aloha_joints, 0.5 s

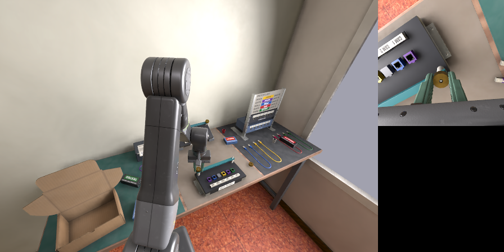R joints 34 40 101 0 40 -8, 378 -296 82, 0 0 -100, 43 90 0, 26. Torso joints 524. Base. Camera -89 -37 731, 75 -33 -57, -40 -92 0
[0.595, 0.692, 1.757, -0.008, 0.691, -0.148, 0.23, 0.524, 0.000, 0.000, 0.000]

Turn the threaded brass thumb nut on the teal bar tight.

[0.597, 0.696, 1.750, -0.004, 0.699, 0.937, 0.00, 0.523, 0.000, 0.000, 0.000]
